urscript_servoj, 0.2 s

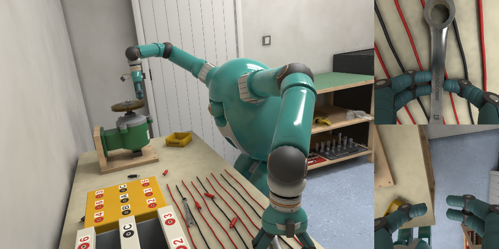R joints 151 85 -108 107 117 -90 142, 469 -270 1016, 0 -1 -100, -9 -100 1, 27, tips 0 -23 130, 12 22 131, -12 22 131. L joints 118 109 -137 56 -44 61 114, 334 759 799, 7 0 -100, -94 33 -6, 14, tips 0 17 129, 12 -14 131, -12 -14 131. Torso joints 379. Base. Camera 614 1166 1282, -25 -92 -29, -95 29 -12
servoj([2.6350, 1.4801, -1.8773, 1.8626, 2.0478, -1.5683, 2.4853]) # right
rq_move(199) # right
set_thumb([0.000, -0.023, 0.130]) # right
set_index([0.012, 0.022, 0.131]) # right
set_middle([-0.012, 0.022, 0.131]) # right
servoj([2.0524, 1.9084, -2.3972, 0.9808, -0.7694, 1.0669, 1.9898]) # left
rq_move(227) # left
set_thumb([0.000, 0.017, 0.129]) # left
set_index([0.012, -0.014, 0.131]) # left
set_middle([-0.012, -0.014, 0.131]) # left
set_torso([0.379])
set_base([0.000, 0.000, 0.0000])

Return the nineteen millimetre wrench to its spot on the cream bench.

servoj([2.6354, 1.4779, -1.8769, 1.8611, 2.0484, -1.5689, 2.4861]) # right
servoj([2.0433, 1.9020, -2.4043, 0.9791, -0.7523, 1.0577, 1.9817]) # left
rq_move(254) # left
set_thumb([0.000, 0.010, 0.126]) # left
set_index([0.012, -0.008, 0.129]) # left
set_middle([-0.012, -0.007, 0.127]) # left
set_base([0.000, 0.000, -0.0001])
